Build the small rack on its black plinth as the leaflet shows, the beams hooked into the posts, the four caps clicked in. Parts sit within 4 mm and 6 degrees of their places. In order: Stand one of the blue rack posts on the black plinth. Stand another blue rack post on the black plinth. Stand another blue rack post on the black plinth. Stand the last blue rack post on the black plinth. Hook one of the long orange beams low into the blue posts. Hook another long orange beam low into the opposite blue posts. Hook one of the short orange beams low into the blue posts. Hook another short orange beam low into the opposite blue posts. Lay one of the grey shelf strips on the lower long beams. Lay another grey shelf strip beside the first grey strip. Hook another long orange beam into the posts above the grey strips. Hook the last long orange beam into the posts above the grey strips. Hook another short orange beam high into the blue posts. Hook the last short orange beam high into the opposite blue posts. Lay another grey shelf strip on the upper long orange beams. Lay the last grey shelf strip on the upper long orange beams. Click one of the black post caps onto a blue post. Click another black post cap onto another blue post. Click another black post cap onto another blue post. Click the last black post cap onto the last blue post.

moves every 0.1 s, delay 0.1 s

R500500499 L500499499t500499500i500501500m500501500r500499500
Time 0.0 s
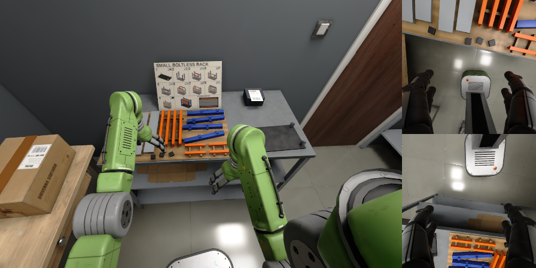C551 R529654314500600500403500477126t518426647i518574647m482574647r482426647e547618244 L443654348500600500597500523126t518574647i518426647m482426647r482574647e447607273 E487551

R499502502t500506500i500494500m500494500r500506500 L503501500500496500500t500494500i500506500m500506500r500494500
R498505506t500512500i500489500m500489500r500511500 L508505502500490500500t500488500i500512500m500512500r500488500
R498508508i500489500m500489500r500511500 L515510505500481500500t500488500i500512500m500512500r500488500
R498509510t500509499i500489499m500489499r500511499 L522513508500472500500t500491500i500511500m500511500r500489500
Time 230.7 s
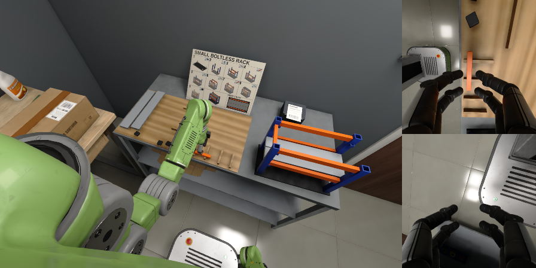C555 R563779240519598492402519502040t518472647i518528647m482528647r482472647e551649211 L498681353500600500534500594022t519519646i518481646m482481646r482519647e469631283 E520555

hold
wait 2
L500500499
L501500499
hold
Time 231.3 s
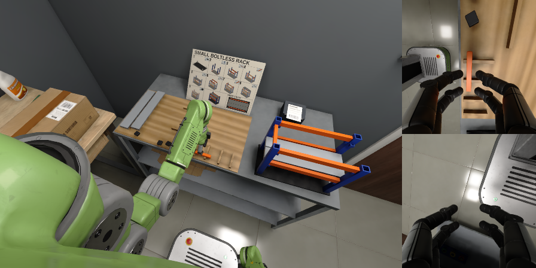C555 R563779240519598492402519502040t518472647i518528647m482528647r482472647e551649211 L499681353500600500535500594022t519519646i518481646m482481646r482519647e469632283 E520555

hold
hold
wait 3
L500506499
L500514498
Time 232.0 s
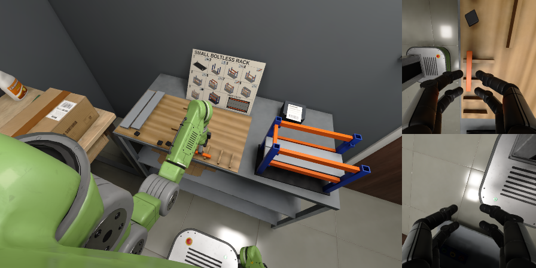C555 R563779240519598492402519502040t518472647i518528647m482528647r482472647e551649211 L499682353500600500535500594022t519519646i518481646m482481646r482519647e469632283 E520555

L500518499
L500518499501500499500
L500518499
L500516499
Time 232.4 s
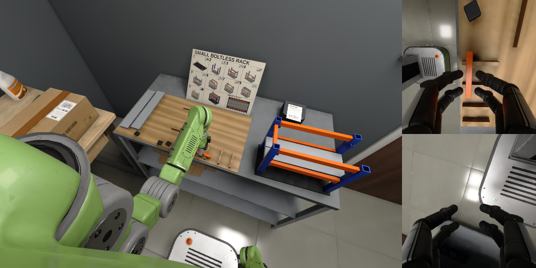C555 R563779240519598492402519502040t518472647i518528647m482528647r482472647e551649211 L499690353500600500535500594022t519519646i518481646m482481646r482519647e469635282 E520555

L500512499
L500509499
L499505499
L499501499
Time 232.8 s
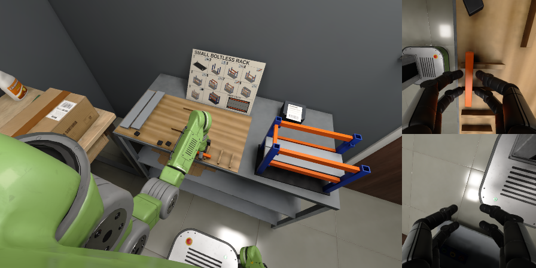C555 R563779240519598492402519502040t518472647i518528647m482528647r482472647e551649211 L499695353500600500535500594022t519519646i518481646m482481646r482519647e469636282 E520555

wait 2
Lt500498500i500502500m500502500r500497500
Lt500495500i500504500m500504500r500495500
Li500505500m500505500r500495500
Lt500495500i500505500m500505500r500495500
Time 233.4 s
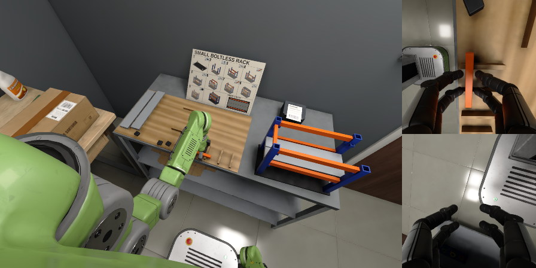C555 R563779240519598492402519502040t518472647i518528647m482528647r482472647e551649211 L499695353500600500535500594017t519516646i518483646m482484646r482516647e468636282 E520555

Lt500495500i500505500m500505500r500495500
Lt500495500i500505500m500505500r500494500
Lt500497499i500505498m500505498r500494498
Lt500492496i500512494m500513494r500487494
Lt500487493i500519490m500520490r500481490
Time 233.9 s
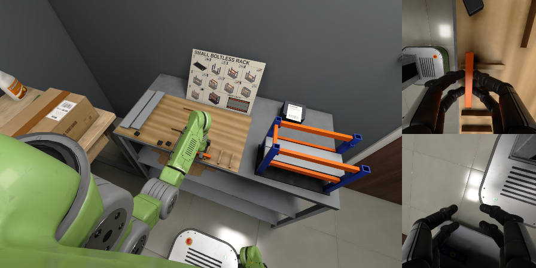C555 R563779240519598492402519502040t518472647i518528647m482528647r482472647e551649211 L499695353500600500535499594010t519513647i518486647m482486647r482513647e468636282 E520555

Li500519491r500481490
L500498499
L500493499
L500487499
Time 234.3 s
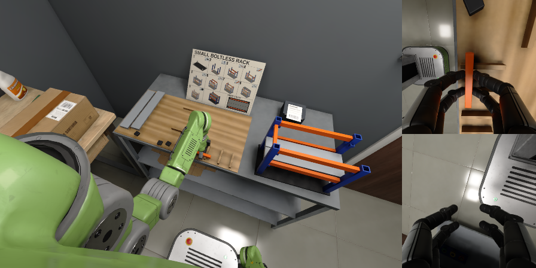C555 R563779240519598492402519502040t518472647i518528647m482528647r482472647e551649211 L499694353500600500535500594008t519512646i518487646m482487646r482512646e468636282 E520555

L500480499
L500475499
L504467499500502500500
L510460498500504500500
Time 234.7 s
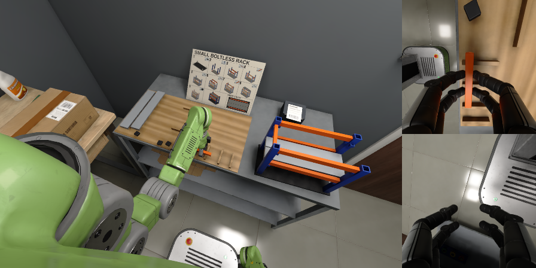C555 R563779240519598492402519502040t518472647i518528647m482528647r482472647e551649211 L499685353501600501535499594008t519512646i518487646m482487646r482512646e469633282 E520555

L522456498500509500500
L533454497500514500500
L541454495500517500500
L545456493500518500500
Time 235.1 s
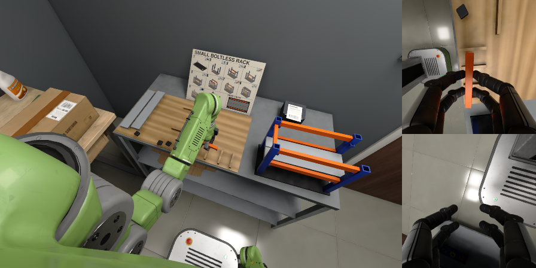C555 R563779240519598492402519502040t518472647i518528647m482528647r482472647e551649211 L511666352501600501550498587008t519512646i518487646m482487646r482512646e475623287 E520555

Re500499500 L546459491501518500500e523466509
L547461489501518500500e523462506
Re500500500 L548463486500519499500e525465505
L549466484501519499500e526468504
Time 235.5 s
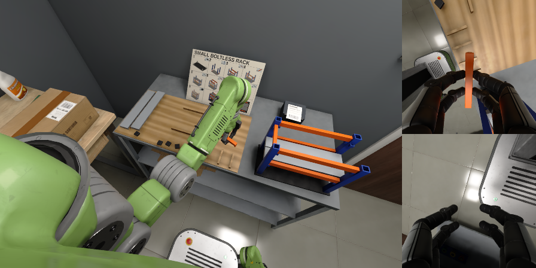C555 R563780240519598492402519502040t518472647i518528647m482528647r482472647e551649212 L531649348501600502572498570008t519512646i518487646m482487646r482512646e486609290 E520555

Re500502497 L550469481501518499500e527469501
L550469479501518499500
L549473477500518499500
L546475476501517499500
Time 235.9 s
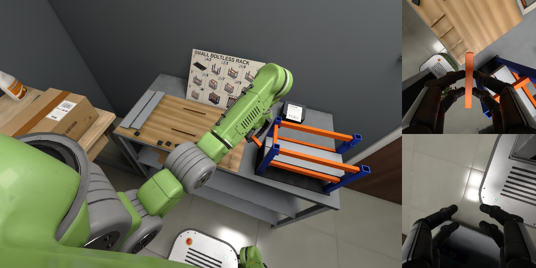C555 R563779240519598492402519502040t518472647i518528647m482528647r482472647e551649211 L553635340502600503588497547008t519512646i518487646m482487646r482512646e498595290 E520555

L541479476501515499500
L536483477500513498500
L530487480500511498500
L523490483501509499500
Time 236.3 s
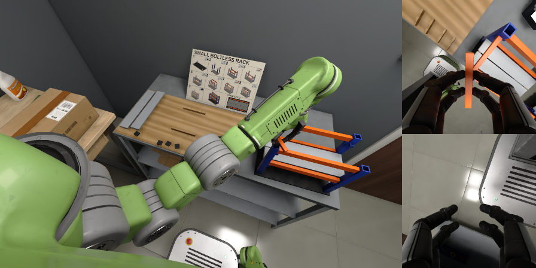C555 R562779240519598492402519502040t518472647i518528647m482528647r482472647e550649211 L571627330503600503596497526008t519512646i518487646m482487646r482512646e508588289 E520555

L516492487501506499500
L510494490500504499500
L504497495
hold
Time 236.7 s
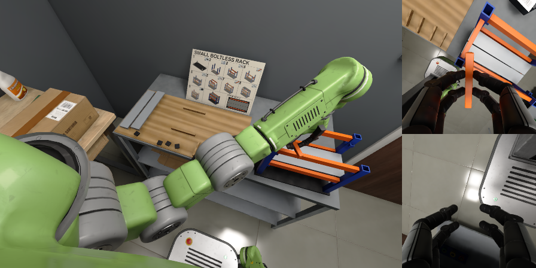C555 R562779240519598492402519502040t518472647i518528647m482528647r482472647e550649211 L578624325503600503598496518008t519512646i518487646m482487646r482512646e512585287 E520555

hold
hold
L499499499
B501500499
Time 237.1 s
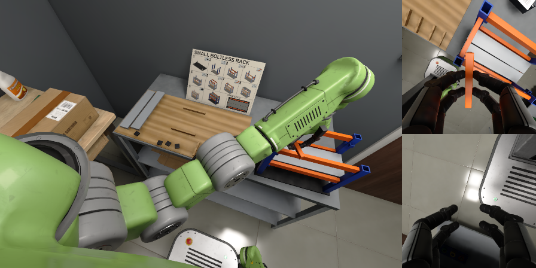C555 R562779240519598492402519502040t518472647i518528647m482528647r482472647e550649211 L579624325504600503598496518008t519512646i518487646m482487646r482512646e512586287 E520555

B506498493
B517494482
B530490470
L503502504 B539486461
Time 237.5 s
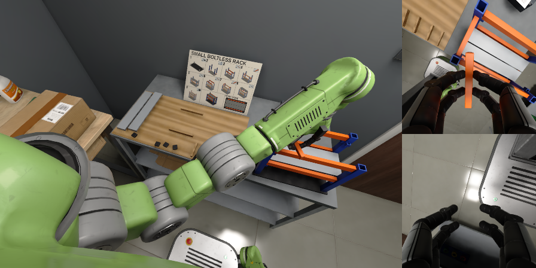C555 R564779241519598493402520502040t518472647i518528647m482528647r482472647e554649214 L580623326504600503598495518008t519512646i518487646m482487646r482512646e516586291 E520555

B545483454
B548482451
B547483452
B541485457
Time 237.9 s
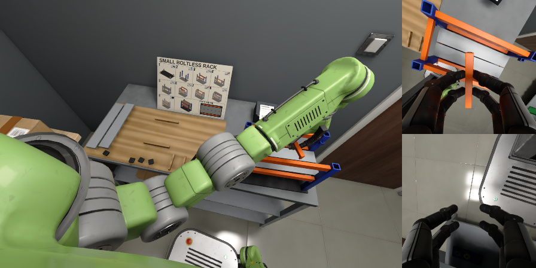C555 R562779239519598492402519502040t518472647i518528647m482528647r482472647e552649211 L579624325504600503598496518008t519512646i518487646m482487646r482512646e514586288 E520555

B533488465
B523492476
B511496489
hold
